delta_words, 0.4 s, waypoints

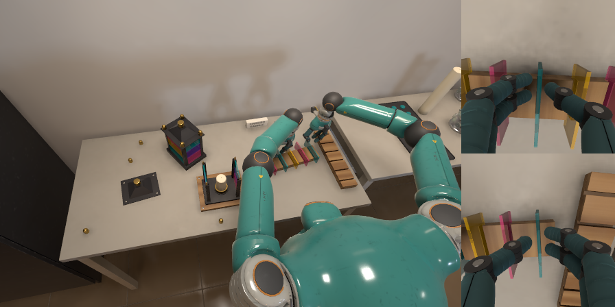R 392 862 727, -3 100 6, 94 0 33, 15, tips 0 -16 145, 12 16 147, -12 16 146. L 243 900 678, -3 100 6, 94 1 33, 15, tips 0 17 145, 12 -15 147, -12 -15 147. Base. Camera 953, 2 80 59, 100 -3 0

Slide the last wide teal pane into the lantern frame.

R right 0t500500500i500500500m500500500 L right 0 close 10t500495500i500505500m500505500 B500500500
